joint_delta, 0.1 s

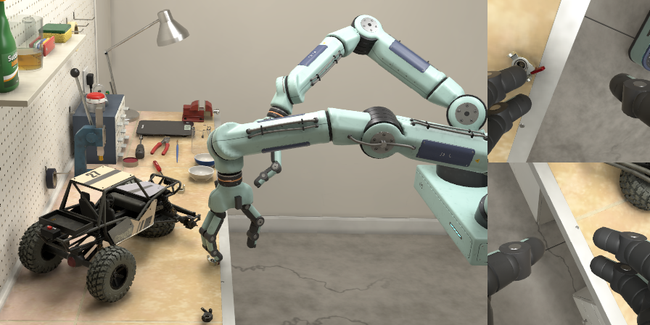R joints 21 48 42 97 131 -32 -99, 734 -51 137, 43 45 -79, 86 -48 19, 45, tips 0 -35 177, 15 32 178, -15 33 178. L joints -5 73 -10 31 -39 99 -1, 784 209 50, -8 -2 -100, -90 -43 8, 78, tips 0 51 177, 15 -49 178, -15 -49 178. Torso joints 574. Camera 874 1725 860, -7 -93 -36, -100 5 4

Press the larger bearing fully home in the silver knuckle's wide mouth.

R500500500500500500500501t500500500i500500500m500500500 L501507501495500498498499t500500500i500500500m500500500
